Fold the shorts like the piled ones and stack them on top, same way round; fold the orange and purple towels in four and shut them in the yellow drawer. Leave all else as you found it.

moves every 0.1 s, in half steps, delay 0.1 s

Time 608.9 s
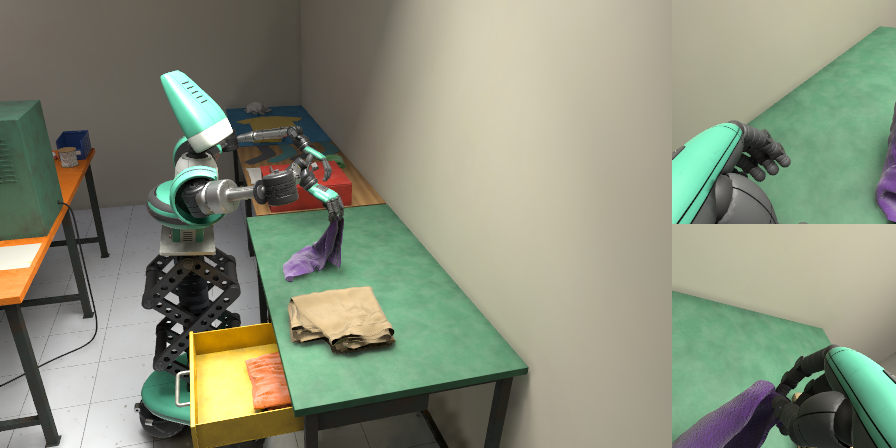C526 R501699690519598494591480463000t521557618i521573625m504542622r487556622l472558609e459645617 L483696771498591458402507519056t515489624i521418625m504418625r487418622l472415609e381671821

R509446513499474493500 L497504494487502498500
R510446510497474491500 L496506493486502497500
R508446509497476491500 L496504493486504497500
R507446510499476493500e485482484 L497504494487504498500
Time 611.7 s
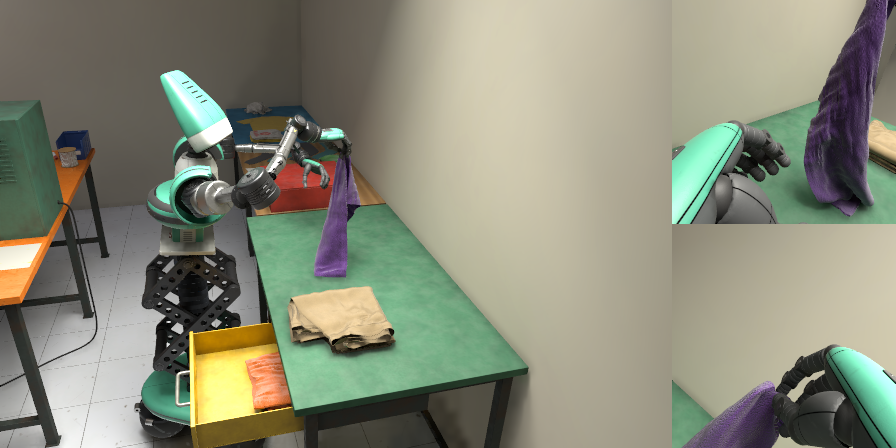C526 R507645700541588522578453542000t522559618i521573625m505539621r487556622l472558609e447639599 L480700764494563422405521524056t515489624i521418625m504418625r487418622l472415609e378679820

hold
hold
hold
hold
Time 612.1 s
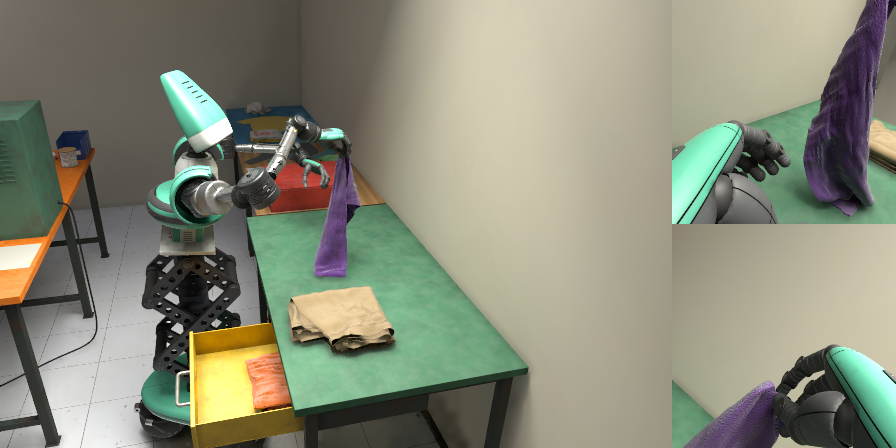C526 R507645700541588522578453542000t522559618i521573625m505539621r487556622l472558609e447639599 L480700764494563422405521524056t515489624i521418625m504418625r487418622l472415609e378679820

hold
hold
hold
hold
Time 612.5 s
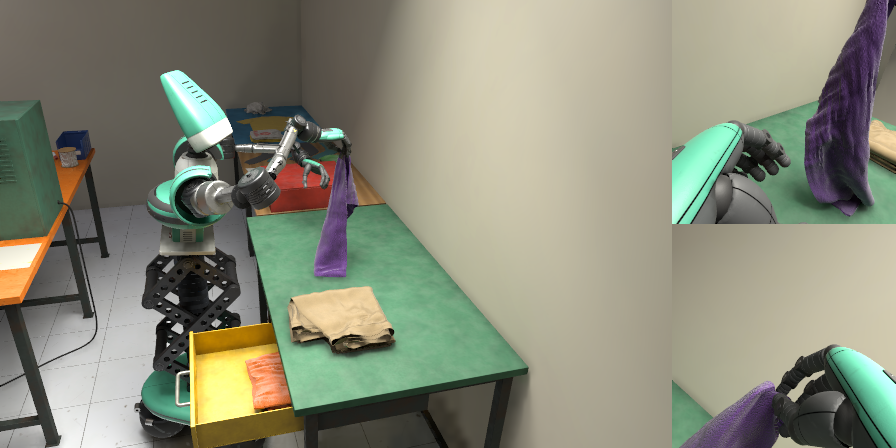C526 R507645700541588522578453542000t522559618i521573625m505539621r487556622l472558609e447639599 L480700764494563422405521524056t515489624i521418625m504418625r487418622l472415609e378679820

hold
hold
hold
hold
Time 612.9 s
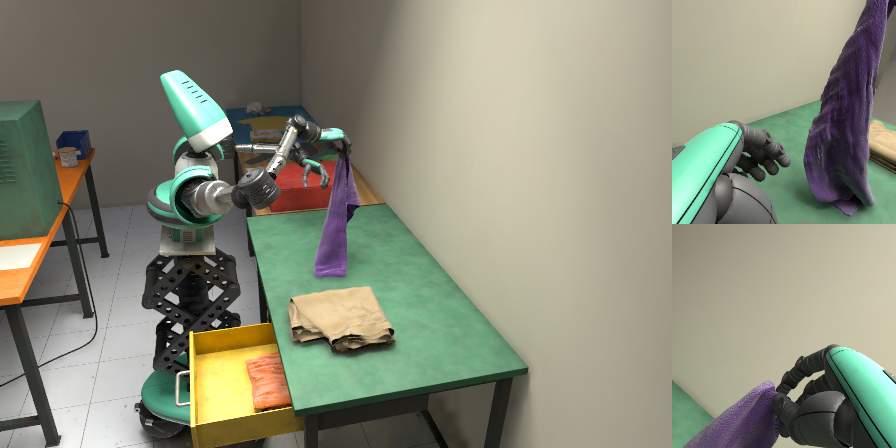C526 R507645700541588522578453542000t522559618i521573625m505539621r487556622l472558609e447639599 L480700764494563422405521524056t515489624i521418625m504418625r487418622l472415609e378679820

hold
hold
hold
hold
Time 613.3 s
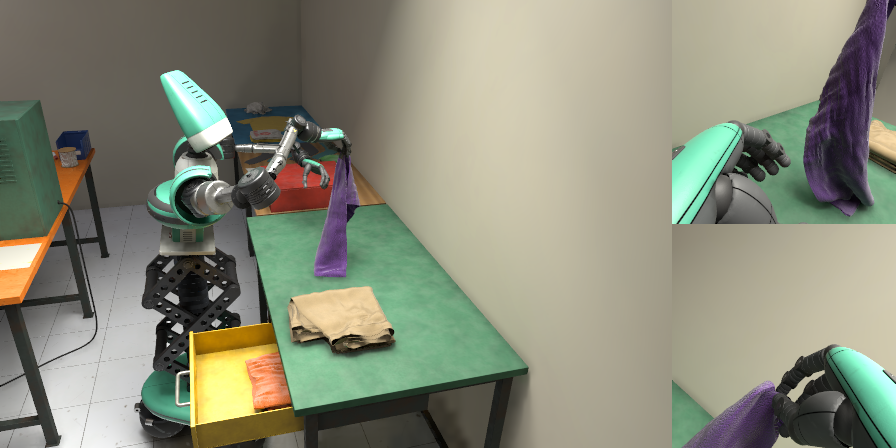C526 R507645700541588522578453542000t522559618i521573625m505539621r487556622l472558609e447639599 L480700764494563422405521524056t515489624i521418625m504418625r487418622l472415609e378679820

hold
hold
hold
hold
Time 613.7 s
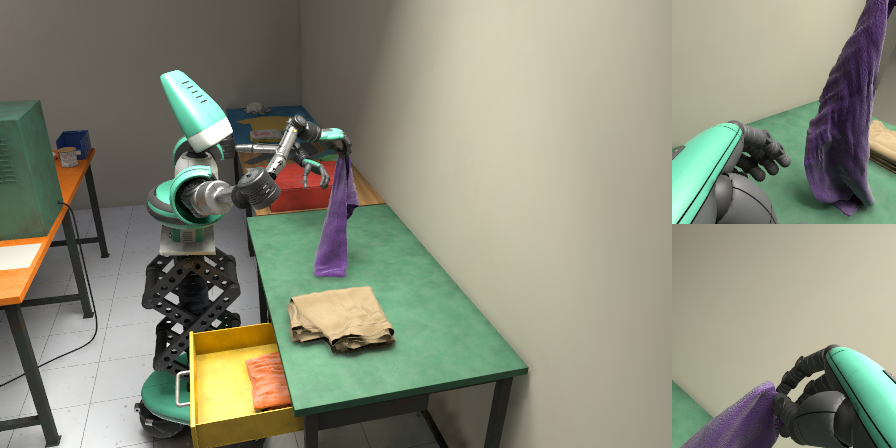C526 R507645700541588522578453542000t522559618i521573625m505539621r487556622l472558609e447639599 L480700764494563422405521524056t515489624i521418625m504418625r487418622l472415609e378679820

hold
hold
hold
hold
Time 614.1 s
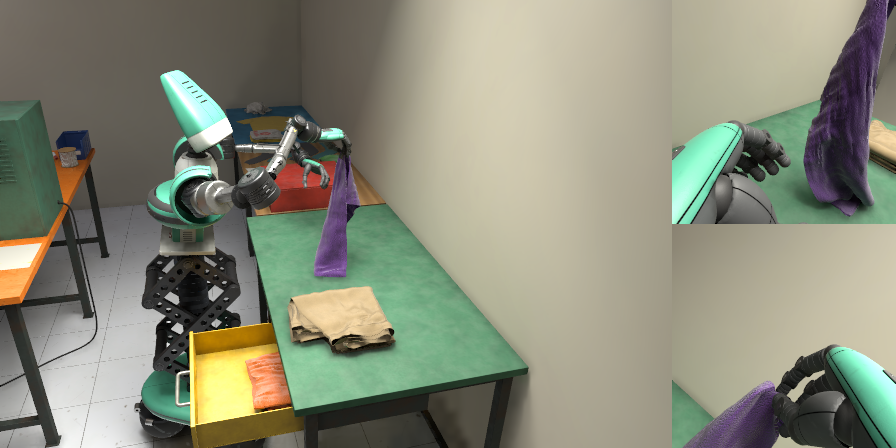C526 R507645700541588522578453542000t522559618i521573625m505539621r487556622l472558609e447639599 L480700764494563422405521524056t515489624i521418625m504418625r487418622l472415609e378679820

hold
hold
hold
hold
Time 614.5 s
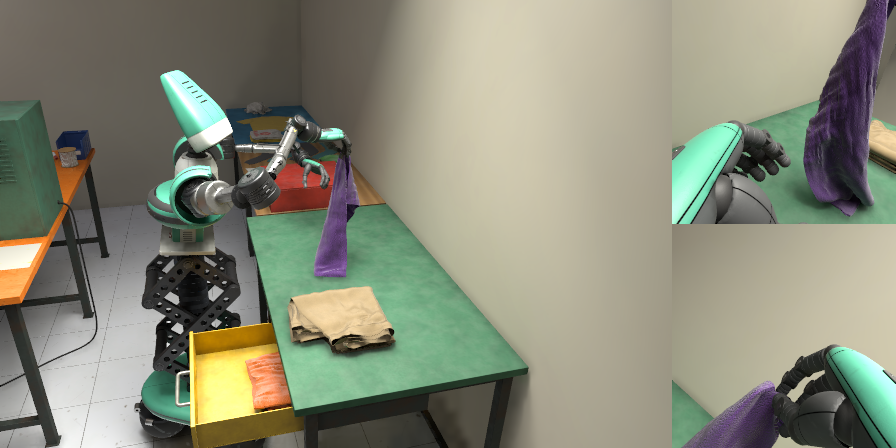C526 R507645700541588522578453542000t522559618i521573625m505539621r487556622l472558609e447639599 L480700764494563422405521524056t515489624i521418625m504418625r487418622l472415609e378679820

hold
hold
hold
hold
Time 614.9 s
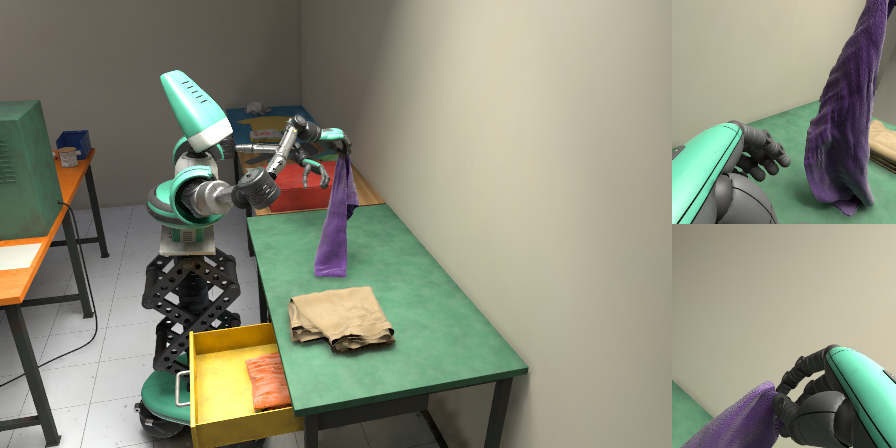C526 R507645700541588522578453542000t522559618i521573625m505539621r487556622l472558609e447639599 L480700764494563422405521524056t515489624i521418625m504418625r487418622l472415609e378679820

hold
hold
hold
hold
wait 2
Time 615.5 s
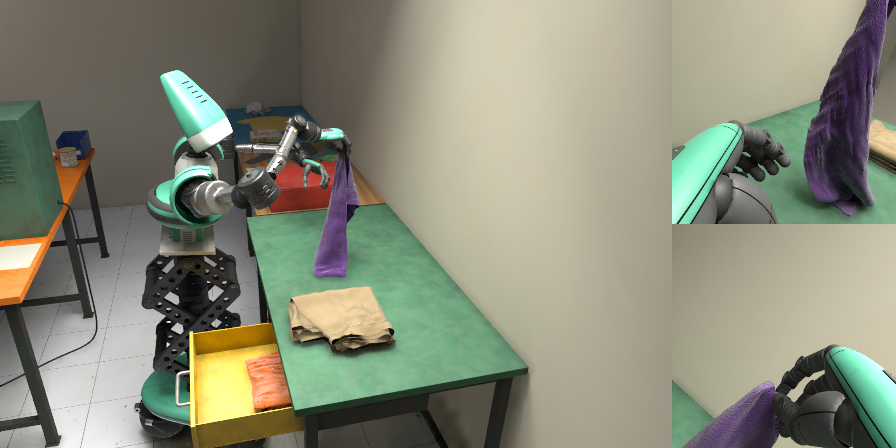C526 R507645700541588522578453542000t522559618i521573625m505539621r487556622l472558609e447639599 L480700764494563422405521524056t515489624i521418625m504418625r487418622l472415609e378679820

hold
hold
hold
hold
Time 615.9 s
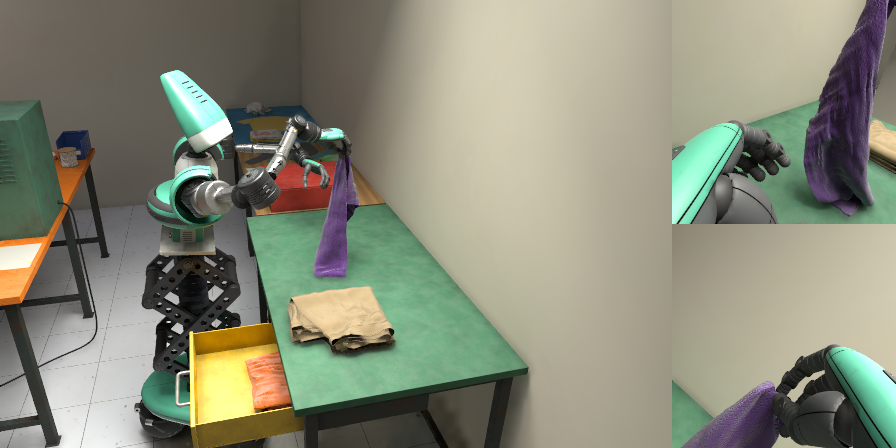C526 R507645700541588522578453542000t522559618i521573625m505539621r487556622l472558609e447639599 L480700764494563422405521524056t515489624i521418625m504418625r487418622l472415609e378679820

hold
R497496500499492501500
R496494498499484501500
R494490500497478503500e492502488
R492488500497472503500
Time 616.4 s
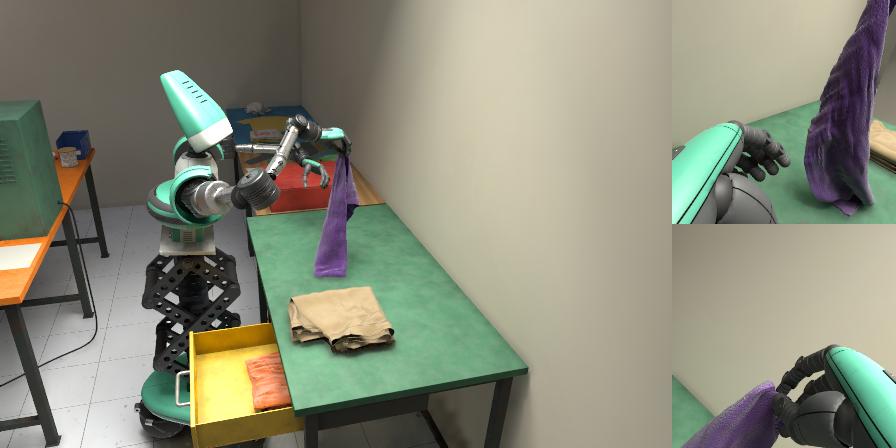C526 R506645700539589524575454549000t522559618i521573625m505539621r487556622l472558609e446640598 L480700764494563422405521524056t515489624i521418625m504418625r487418622l472415609e378679820

R492488500498470504500m500498499
R492488500498468504500
R492488500497468503500
R492488500497470503500
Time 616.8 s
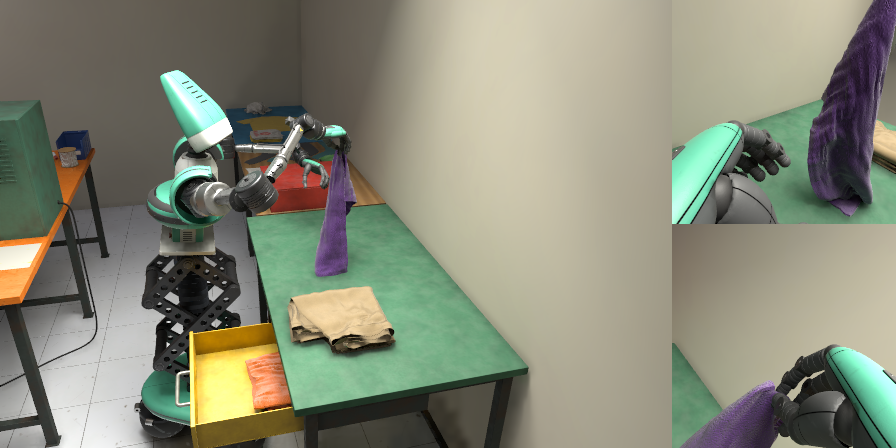C526 R504642700530591530563458565000t524559618i521573625m505540622r487556622l472558609e446642596 L480700764494563422405521524056t515489624i521418625m504418625r487418622l472415609e378679820

R492490500498470504500
R491488503500470503500
R491490503497470503500
R490490501497470503500
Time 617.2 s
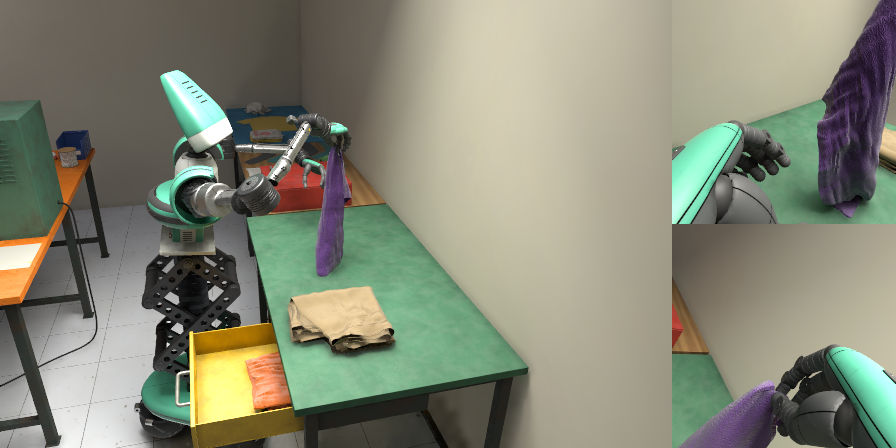C526 R502640701521592534548460578000t524559618i521573625m505540622r487556622l472558609e448644597 L480700764494563422405521524056t515489624i521418625m504418625r487418622l472415609e378679820

R492490500497468503500e509498513
R493490501496468501500e511496517
R491490503494470500500e516498523
R491492503494470500500
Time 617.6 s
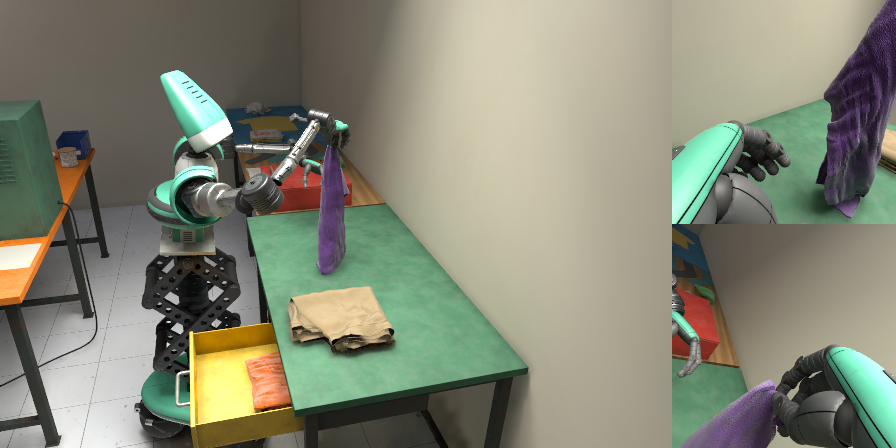C526 R500639701511593535528464589000t524559618i521573625m505540621r487556622l472558609e450644601 L480700764494563422405521524056t515489624i521418625m504418625r487418622l472415609e378679820

R490490504496470501500
R490492501496470501500
R490492501494470500500
R490492504494470500500
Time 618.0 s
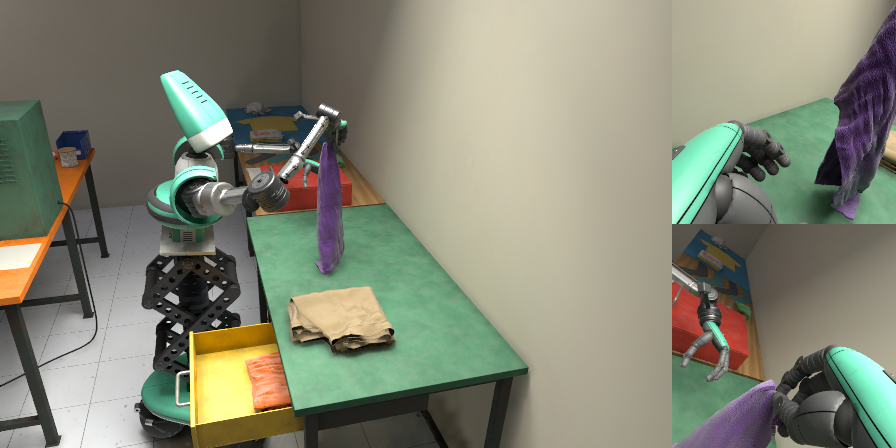C526 R497637701504594533508467594000t524559618i521573625m505539621r487556622l472558609e454644607 L480700764494563422405521524056t515489624i521418625m504418625r487418622l472415609e378679820

R490492504494470500500
R490492504494470500500
R490492504494470500500
R490492504494470500500
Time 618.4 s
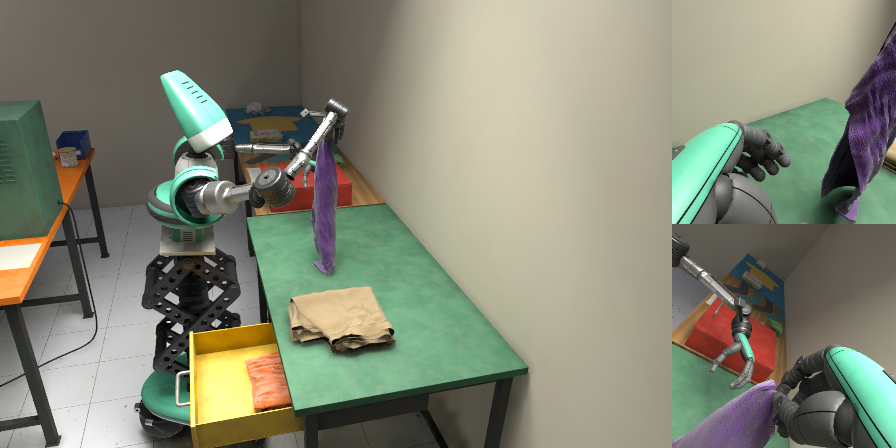C526 R495635702497596529486471595000t524559618i521573625m505539621r487556622l472558609e458643615 L480700764494563422405521524056t515489624i521418625m504418625r487418622l472415609e378679820

R490492504494470500500e509484541
R490492504496472501500 Le501492501
R491494503497478500500
R494496503497484500500
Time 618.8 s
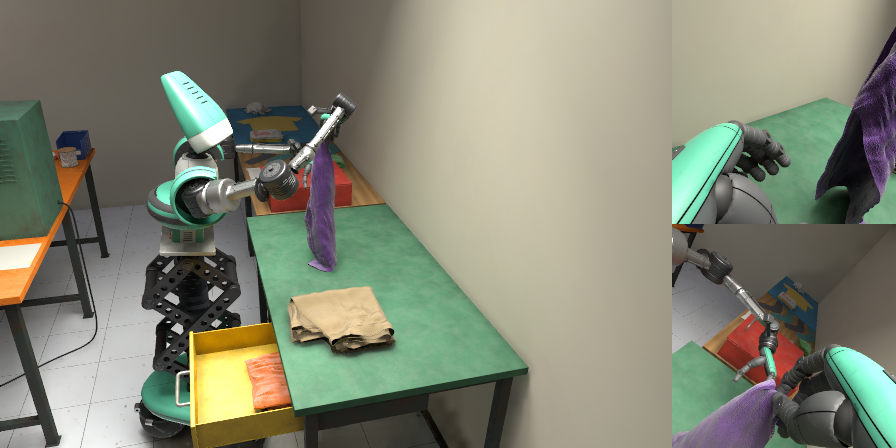C526 R493634703491597524466474591000t524559618i521573625m505539621r487556622l472558609e459640623 L480700764494563422405521524056t515489624i521418625m504418625r487418622l472415609e378678820

R497500500497492500500
hold
R499498499500500500500
hold
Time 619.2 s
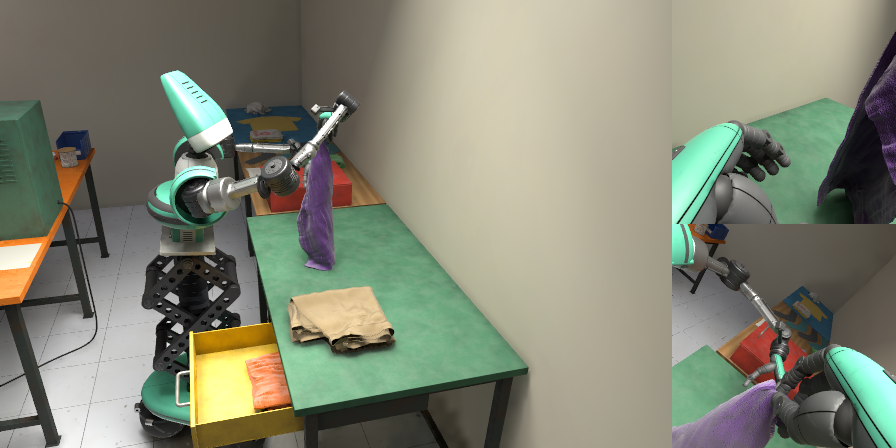C526 R492634703490597522461476589000t524559618i521573625m505538621r487556622l472558609e460640625 L480700764494563422405521524056t515489624i521418625m504418625r487418622l472415609e378678820

hold
R500500500
hold
hold
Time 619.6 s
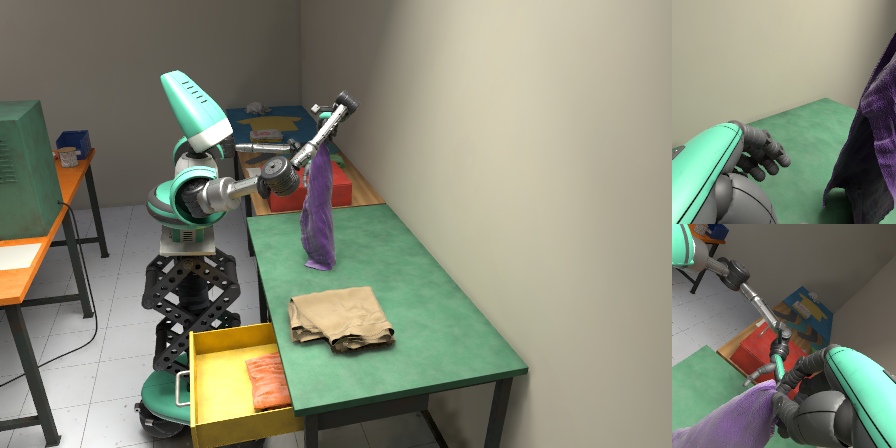C526 R492634703490597522462476589000t524559618i521573625m505538621r487556622l472558609e460640625 L480700764494563422405521524056t515489624i521418625m504418625r487418622l472415609e378678820

hold
hold
hold
hold
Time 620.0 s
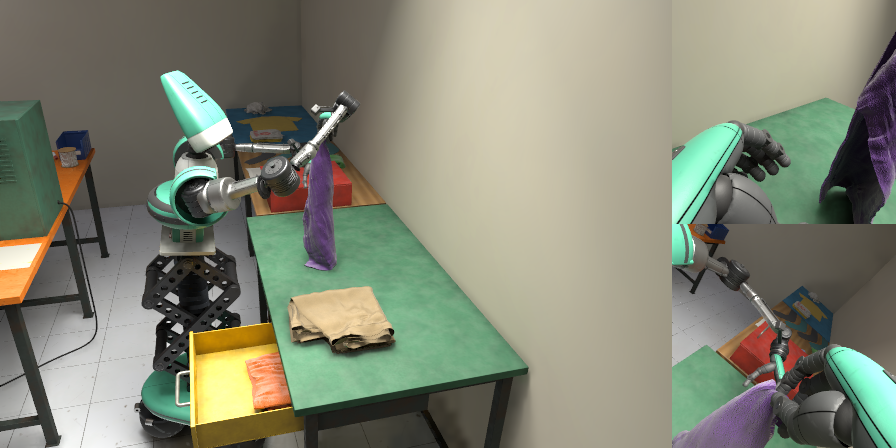C526 R492634703490597522462476589000t524559618i521573625m505538621r487556622l472558609e460640625 L480700764494563422405521524056t515489624i521418625m504418625r487418622l472415609e378678820

hold
hold
hold
hold
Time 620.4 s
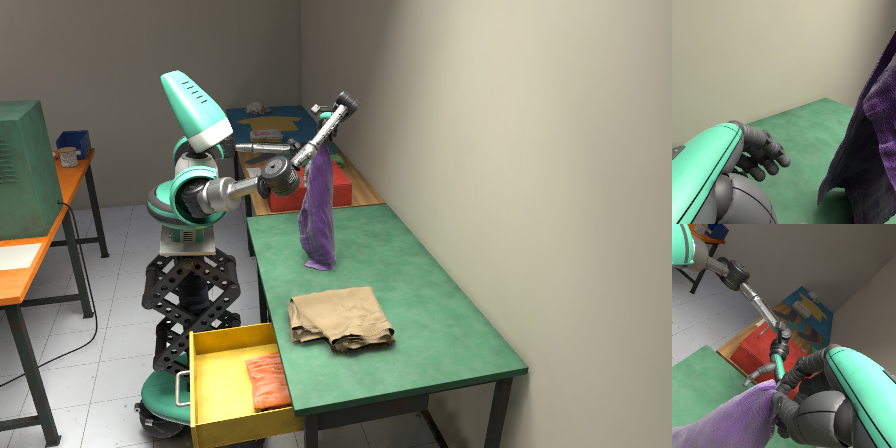C526 R492634703490597522462476589000t524559618i521573625m505538621r487556622l472558609e460640625 L480700764494563422405521524056t515489624i521418625m504418625r487418622l472415609e378678820

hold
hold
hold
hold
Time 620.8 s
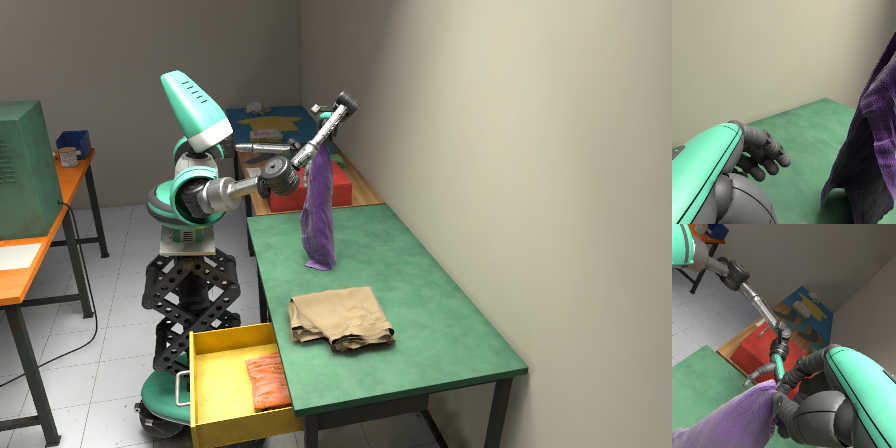C526 R492634703490597522462476589000t524559618i521573625m505538621r487556622l472558609e460640625 L480700764494563422405521524056t515489624i521418625m504418625r487418622l472415609e378678820

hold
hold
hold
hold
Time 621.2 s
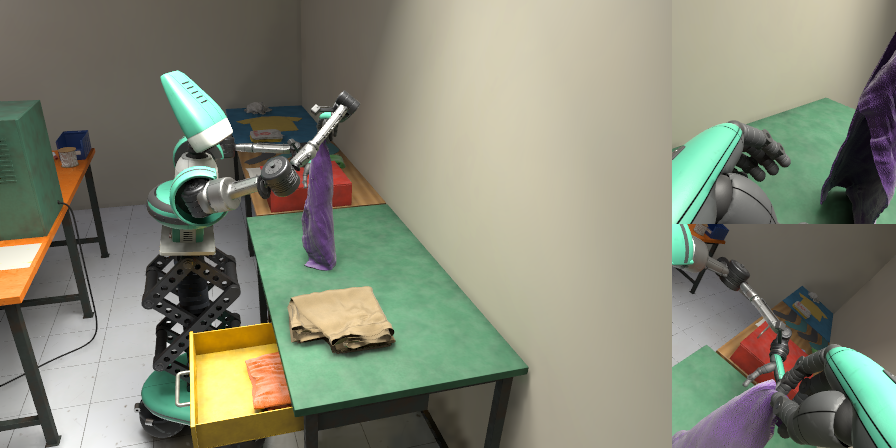C526 R492634703490597522462476589000t524559618i521573625m505538621r487556622l472558609e460640625 L480700764494563422405521524056t515489624i521418625m504418625r487418622l472415609e378678820

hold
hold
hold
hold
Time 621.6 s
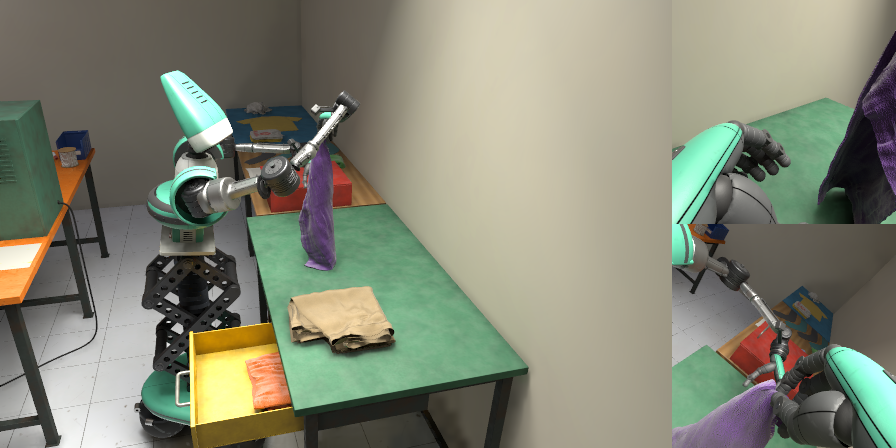C526 R492634703490597522462476589000t524559618i521573625m505538621r487556622l472558609e460640625 L480700764494563422405521524056t515489624i521418625m504418625r487418622l472415609e378678820

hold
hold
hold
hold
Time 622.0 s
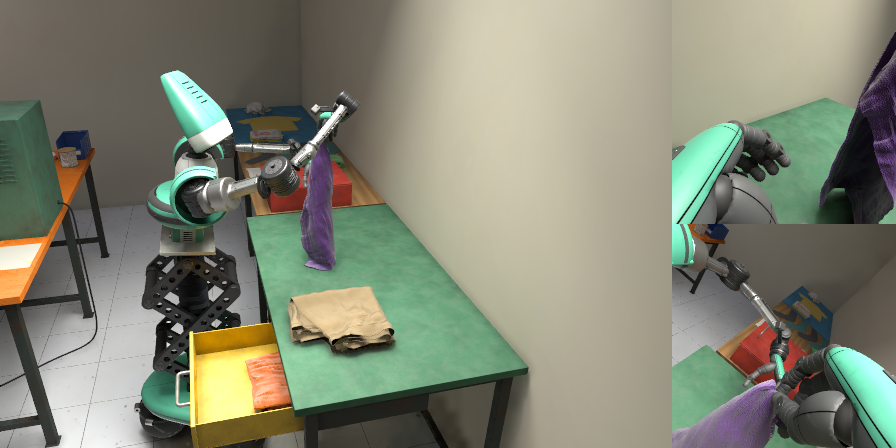C526 R492634703490597522462476589000t524559618i521573625m505538621r487556622l472558609e460640625 L480700764494563422405521524056t515489624i521418625m504418625r487418622l472415609e378678820

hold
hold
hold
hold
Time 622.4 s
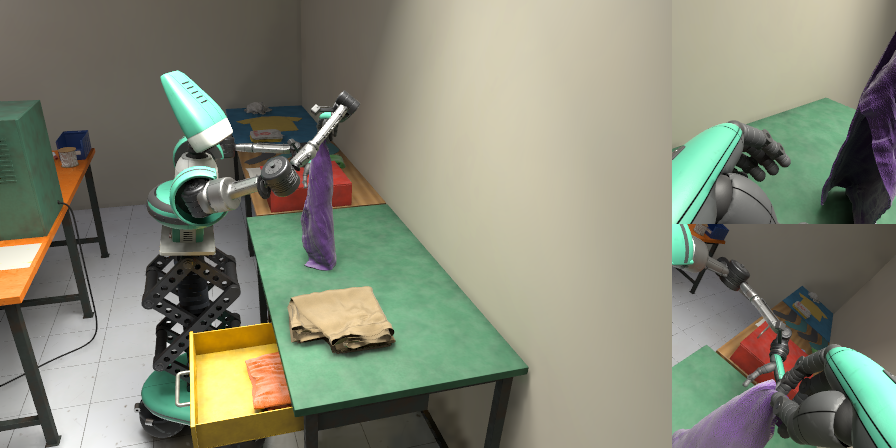C526 R492634703490597522462476589000t524559618i521573625m505538621r487556622l472558609e460640625 L480700764494563422405521524056t515489624i521418625m504418625r487418622l472415609e378678820

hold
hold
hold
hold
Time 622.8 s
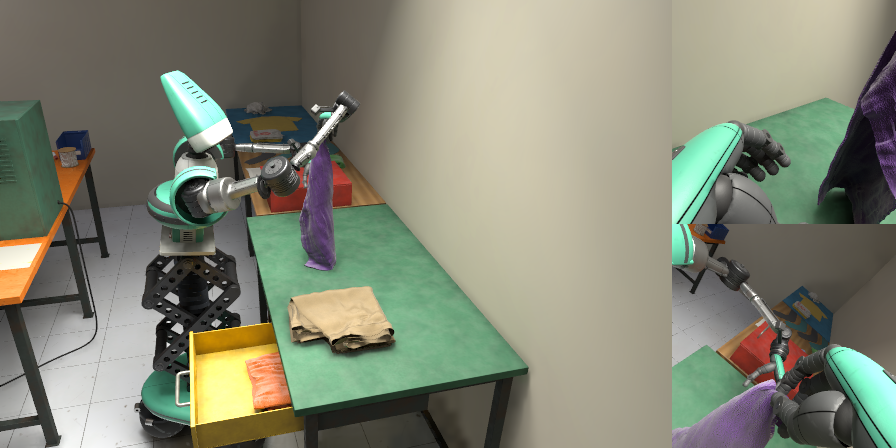C526 R492634703490597522462476589000t524559618i521573625m505538621r487556622l472558609e460640625 L480700764494563422405521524056t515489624i521418625m504418625r487418622l472415609e378678820

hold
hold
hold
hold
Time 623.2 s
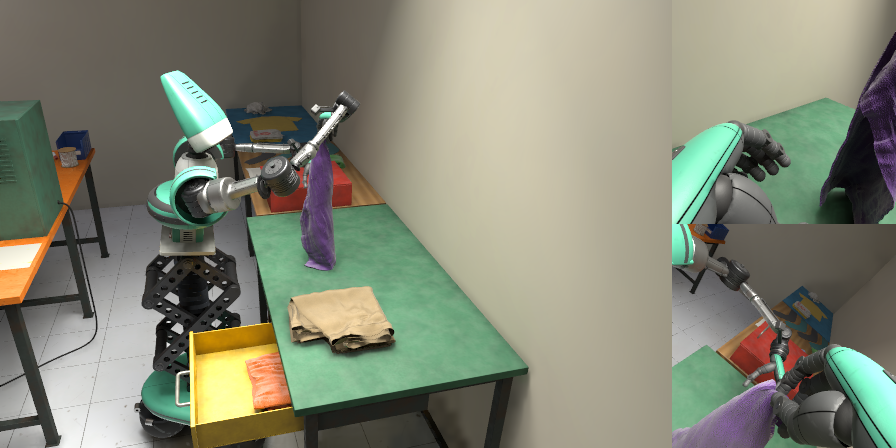C526 R492634703490597522462476589000t524559618i521573625m505538621r487556622l472558609e460640625 L480700764494563422405521524056t515489624i521418625m504418625r487418622l472415609e378678820

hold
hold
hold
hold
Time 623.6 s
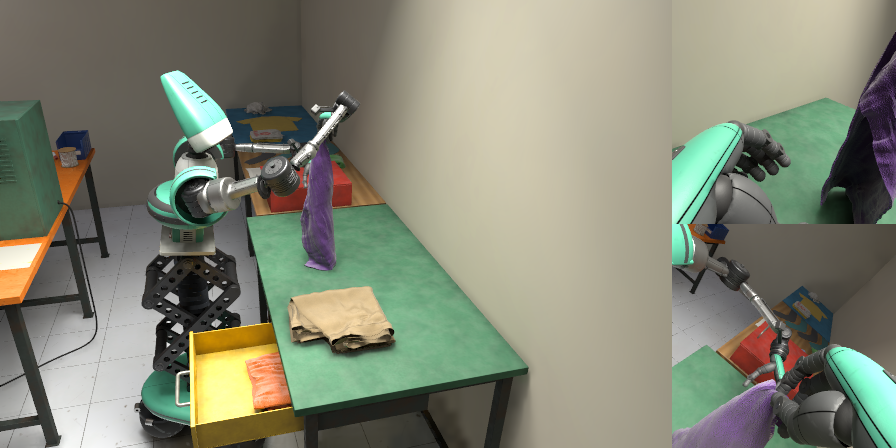C526 R492634703490597522462476589000t524559618i521573625m505538621r487556622l472558609e460640625 L480700764494563422405521524056t515489624i521418625m504418625r487418622l472415609e378678820

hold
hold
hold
R499494499503500500500 L502508496499498501500t500501500i500499500m500499500r500499500l500499500
